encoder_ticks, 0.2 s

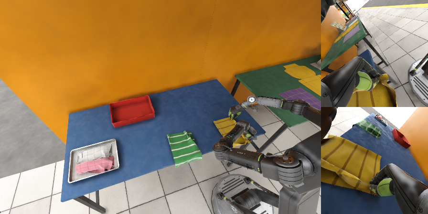R joints 62 30 -79 63 103 -51 -52, 545 -105 826, -7 4 -100, 31 95 2, 0, tips 16 40 125, 22 52 126, 5 52 125, -13 47 121, -27 49 110. L joints 50 20 -81 96 72 -54 -26, 340 -74 824, -7 -1 -100, 8 100 -2, 0, tips 15 -41 123, 23 -52 126, 5 -50 124, -13 -47 122, -27 -49 110. Torso joints 473. Base. Camera 45 803 1909, 61 -26 -74, -41 -91 -2
2749,2385,1144,2768,3219,1467,1457,0,16,40,125,22,52,126,5,52,125,-13,47,121,-27,49,110,2618,2274,1128,3140,2864,1429,1749,0,15,-41,123,23,-52,126,5,-50,124,-13,-47,122,-27,-49,110,473,0,0,2048

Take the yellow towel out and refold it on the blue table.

2745,2381,1143,2764,3215,1471,1453,0,19,74,108,19,32,117,5,43,121,-13,48,121,-27,49,110,2616,2276,1127,3136,2865,1432,1744,0,19,-68,110,19,-32,117,5,-44,122,-13,-47,122,-28,-50,109,473,0,0,2048
